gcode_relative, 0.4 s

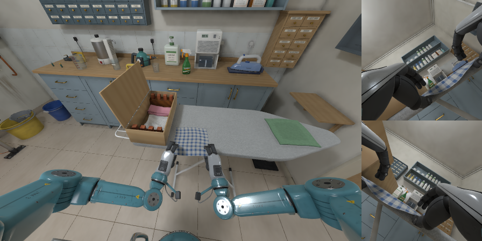R 471 -82 888, 85 20 -49, 50 -1 87, 28, tips 15 27 124, 21 68 125, 4 71 125. L 468 66 887, 84 -22 -49, -50 1 -87, 31, tips 16 -24 124, 21 -69 125, 4 -71 125. Base. Head 6 43. Camera 141 8 1396, 73 7 -68, 10 -99 0

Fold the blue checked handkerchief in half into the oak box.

T1 G91 G1 X-1.3 Y0.2 Z1.9 A0.0 B0.0 C0.0 S20.3
T1 M100 (thumb) 0.1 2.5 0.1
T1 M100 (index) -0.1 -3.1 -0.4
T1 M100 (middle) 0.1 -2.7 -0.4
T2 G91 G1 X-1.3 Y-0.1 Z1.2 A0.0 B0.0 C0.0 S23.9
T2 M100 (thumb) 0.0 -0.9 0.4
T2 M100 (index) 0.0 1.4 0.3
T2 M100 (middle) 0.0 3.7 0.0
